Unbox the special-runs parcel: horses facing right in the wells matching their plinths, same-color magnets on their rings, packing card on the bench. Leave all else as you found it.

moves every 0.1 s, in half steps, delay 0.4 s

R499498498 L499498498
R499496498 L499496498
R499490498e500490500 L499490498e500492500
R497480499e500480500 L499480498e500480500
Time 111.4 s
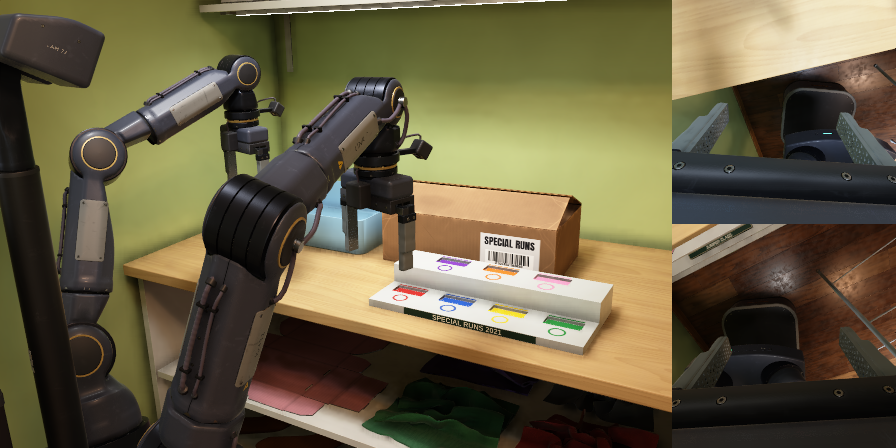C517 R512587489500600500563500422110e476551423 L452582583500600500563500422110e392554542

R497472499e500470500 L497472499e500470500
R499464498e500464500 L497464499e500464500
R499456498e501460502 L499456498e503460501
R499448498e502458504 L499448498e505460502
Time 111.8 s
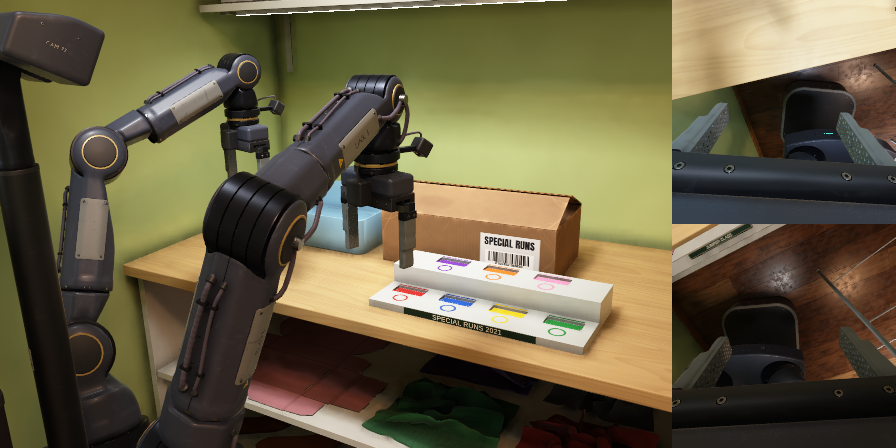C517 R512584489500600500563500422110e476549423 L452580583500600500563500422110e392552542

R497446499e502458504 L499444498e505458502
R497454499e501458502 L499454498e503458501
R499454498e501456502 L499454498e502458499
R499456498e501458502 L497454499e500458500
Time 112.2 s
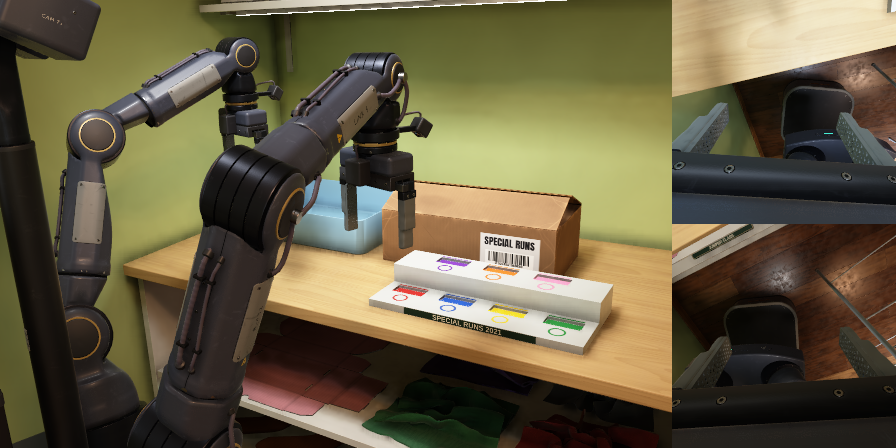C517 R512577488500600500563500422110e476543423 L452572583500600500563500422110e393546542

R499460498e500458500 L497458499e500458500
R499458498e500458500 L499458498e500458500
R497456499e501458502 L498456496e500458500
R497456499e500458500 L499458498e500458500
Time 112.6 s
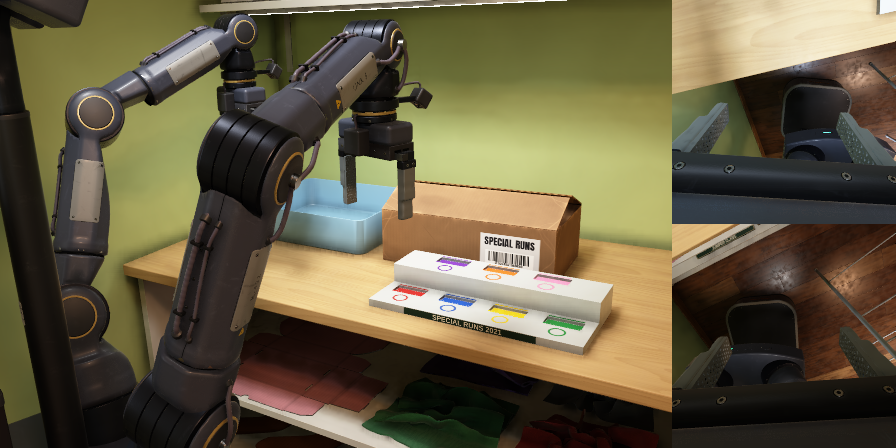C517 R512565488500600500563500422110e476532424 L452560583500600500563500422110e393534542

R499458498e501458502 L497458499e500458500
R499458498e500458500 L497458499e500458500
R499456498e501458502 L499454498e501458502
R497454499e501458502 L499454498e503458501
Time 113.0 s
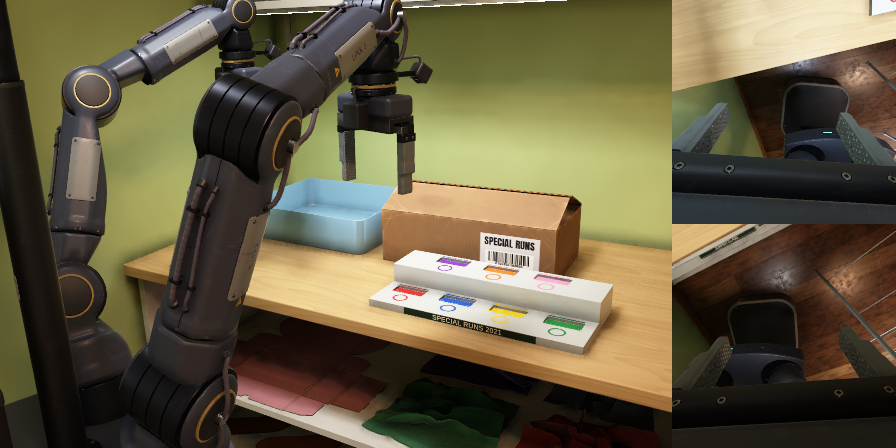C517 R512557489500600500563500422110e476525424 L452552582500600500563500422110e393528542

R499456498e500456500 L499456498e500456500
R499456498e500456500 L498456496e500458500
R498456496e501458502 L497456499e501458502
R497456499e501458502 L497456499e503458501
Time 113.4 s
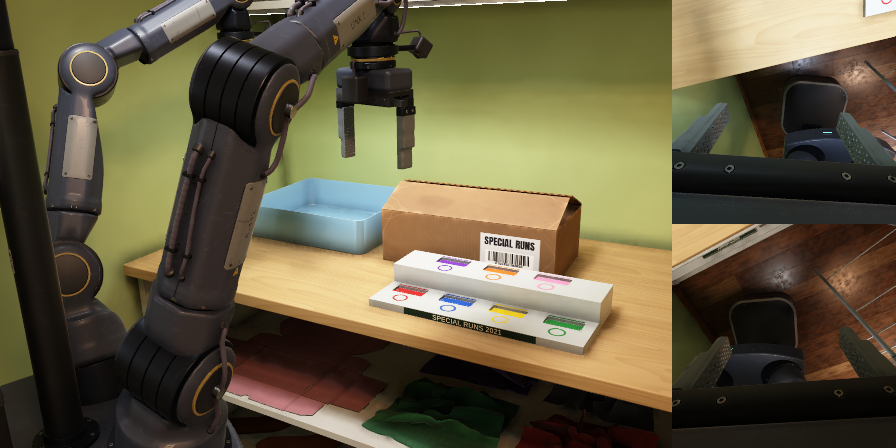C517 R512548489500600500563500422110e476516424 L452543583500600500563500422110e393518542

R497460499e500458500 L499458498e500458500
R499458498e500458500 L498456496e500456500
R498454496e500458500 L499454498e500458500
R499456498e501460502 L499458498e503460501
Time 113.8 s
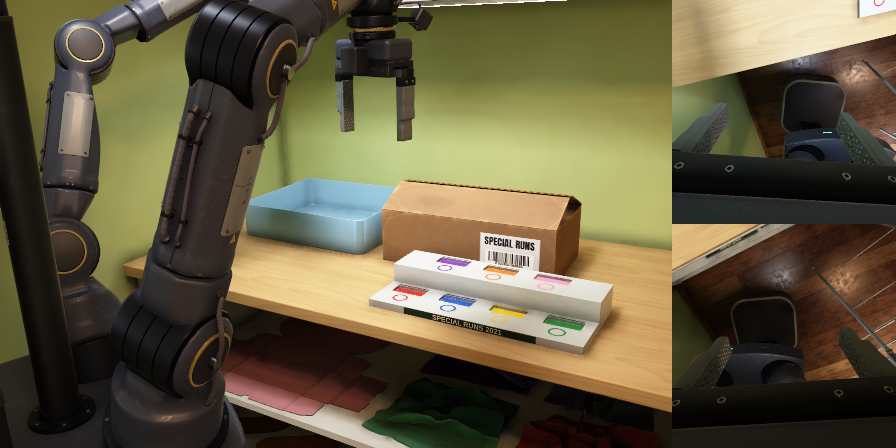C517 R512539488500600500563500422110e476506424 L452534583500600500563500422110e393509542

R497456499e501458502 L499458498e501458502
R497460499e500458500 L497460499e498456501
R499466498e499458498 L497464499e495456498
R499474498e501464497 L498474496e495462498
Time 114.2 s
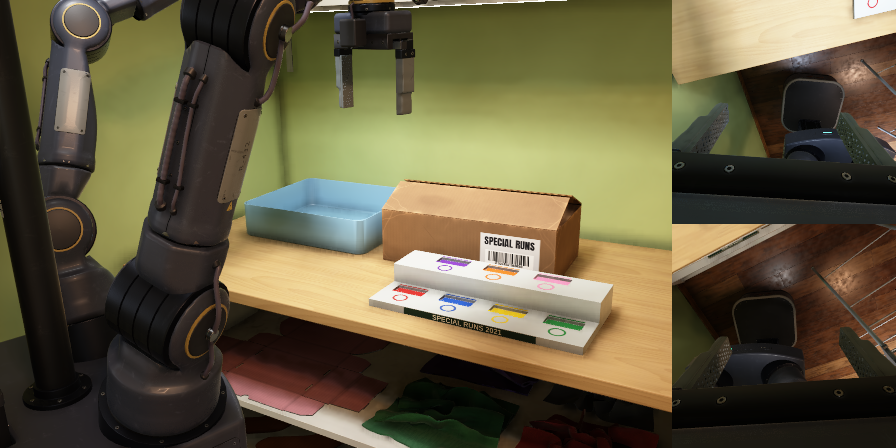C517 R512529488500600500563500422110e476495424 L452524583500600500563500422110e393498542

R498484496e499478498 L498484496e497478499
R498492496 L499492498
hold
hold
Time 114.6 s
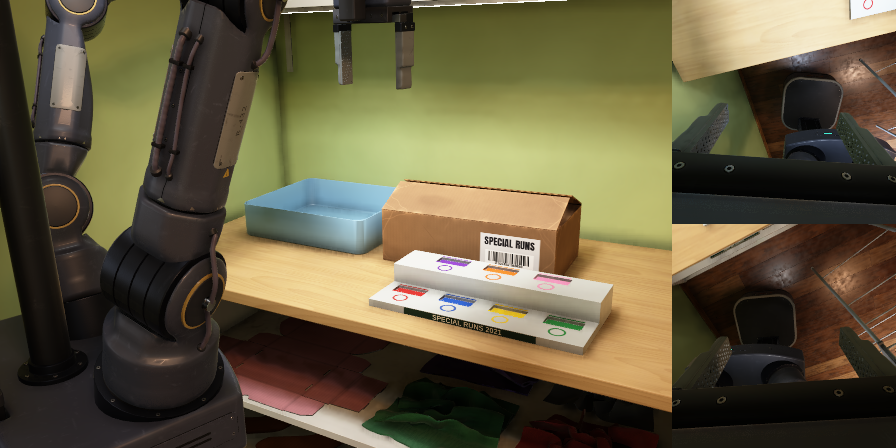C517 R512521489500600500563500422110e476486423 L452517583500600500563500422110e392489542

hold
hold
B502499505
B506496514
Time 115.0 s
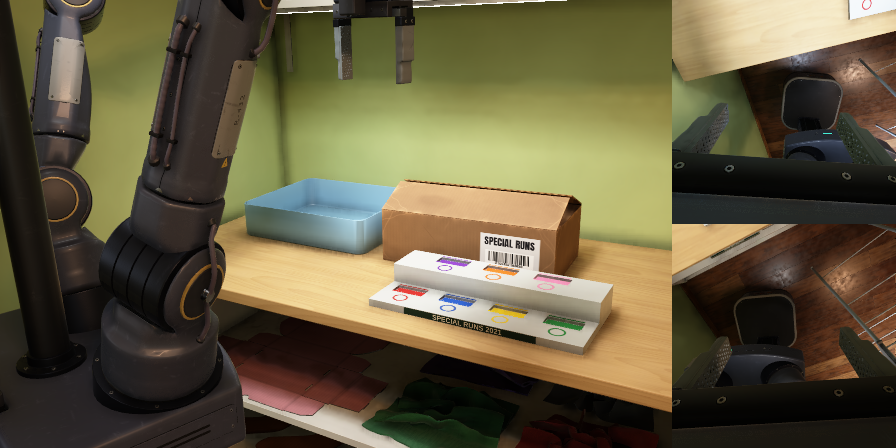C517 R512521489500600500563500422110e475485423 L452516583500600500563500422110e392488542

B512494525
B516491535
B521489544
B524488552
B528486560
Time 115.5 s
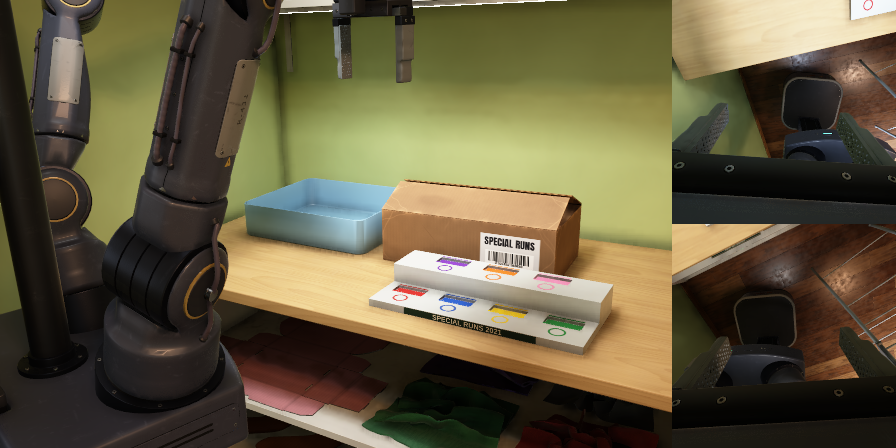C517 R513521492500600500565500424110e480485427 L450516584500600500565500424110e392488542

L497498499 B531484567
B533484571
B536483578
B537482579
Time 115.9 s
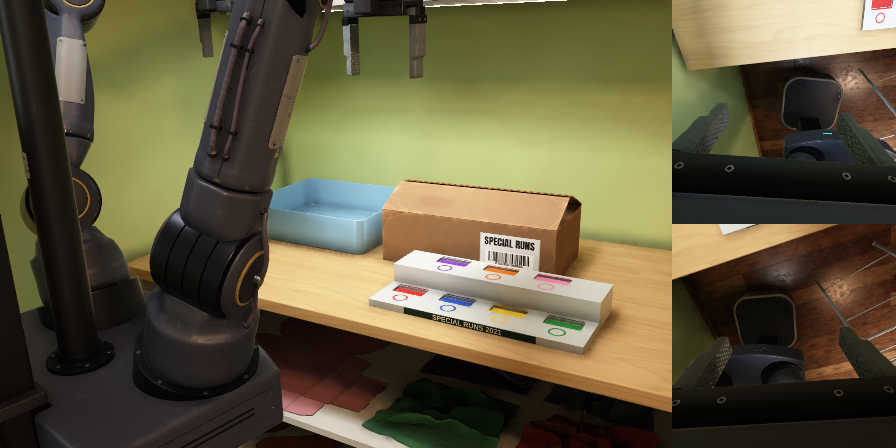C517 R517521506500600500573500432110e490485436 L444516590500600500573500432110e391488542

B539481582
B539481582
B538482581
B536483577
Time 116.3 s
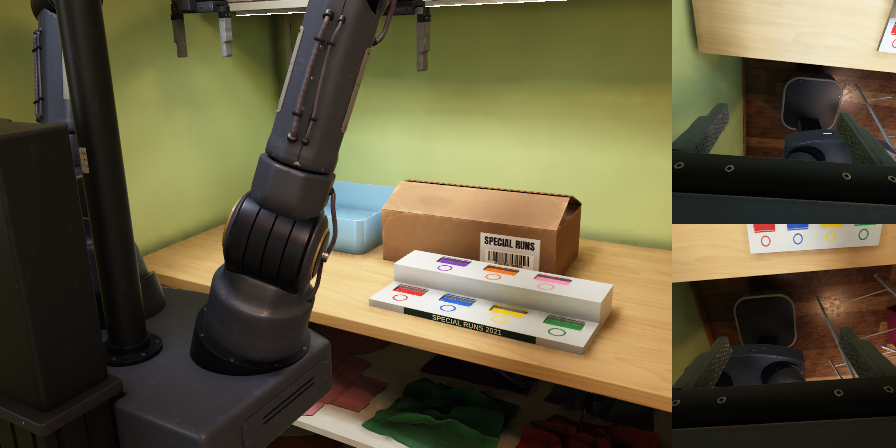C517 R520521533500600500586500449110e508485459 L431516600500600500586500449110e389488541

B535483574
B532484570
B529486563
B525488554
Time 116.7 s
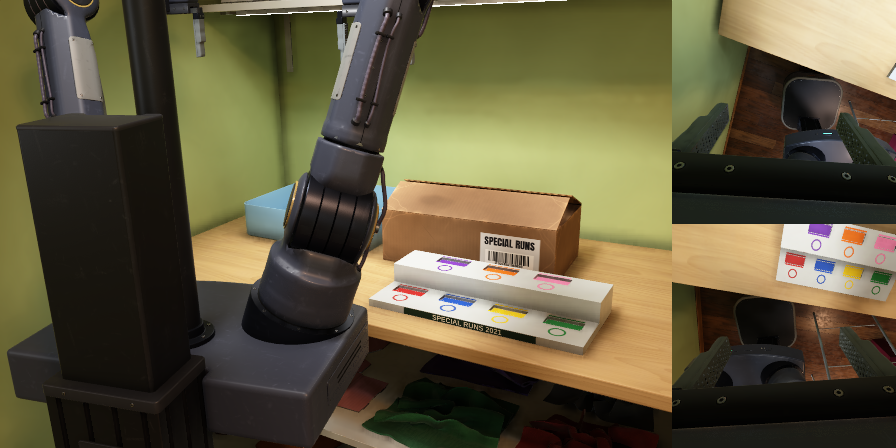C517 R516521567500600500596500473110e525485496 L412516608500600500596500474110e387488540

B521489546
B517491537
B512493527
B508495517
